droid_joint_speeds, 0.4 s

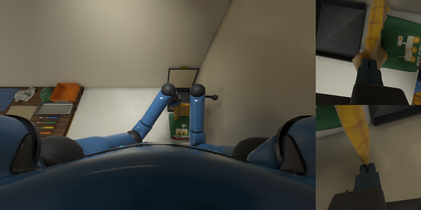R joints -1 2 122 -26 -114 -100, 439 -297 294, 12 -40 -91, 99 0 14, 2. L joints -39 16 104 12 -101 -47, 438 -135 295, 12 -36 -93, -99 -1 -13, 2. Torso joints 829. Base. Head 0 63. Camera 93 0 955, 46 0 -89, 0 -100 0

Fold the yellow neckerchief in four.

[0.01, -0.17, 0.17, 0.01, 0.04, 0.01, 1.00, -0.11, -0.11, 0.15, -0.07, 0.02, 0.06, 1.00, 0.000, 0.000, 0.000, 0.000, 0.00, 0.00]
